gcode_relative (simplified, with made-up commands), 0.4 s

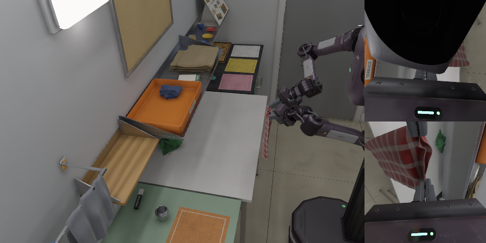R 455 -31 335, 75 -8 -66, 66 -1 75, 3. L 450 71 339, 62 -55 -56, -66 1 -75, 2. Base. Camera 445 1442 1324, 27 -76 -59, -96 -27 -8

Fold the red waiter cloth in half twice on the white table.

T1 G91 G1 X10.7 Y-0.2 Z-4.2 A0.0 B0.5 C0.0 S0.0
T2 G91 G1 X10.6 Y0.3 Z-4.4 A0.0 B0.5 C0.0 S0.0
M100 (base) 4.0 0.0 0.0
